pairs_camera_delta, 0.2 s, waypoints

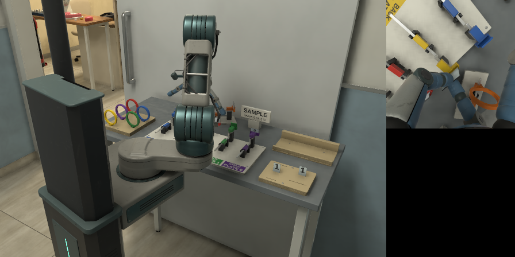R 9 -89 1433, -9 86 50, 52 -39 76, 0, tips 0 -7 156, 126 0 136, 0 7 156, -125 0 137. Base. Camera 682, 1 -89 -45

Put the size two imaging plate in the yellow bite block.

position x=+1 y=+5 z=+4 rotation rx=+0.1 ry=+0.0 rz=+0.0 thumb thumb_x=+0 thumb_y=+20 thumb_z=-13 index index_x=+0 index_y=+0 index_z=+0 middle middle_x=+0 middle_y=-33 middle_z=-27 ring ring_x=+0 ring_y=+0 ring_z=+0 | base forward=+0 left=+0 turn_left=+0.0
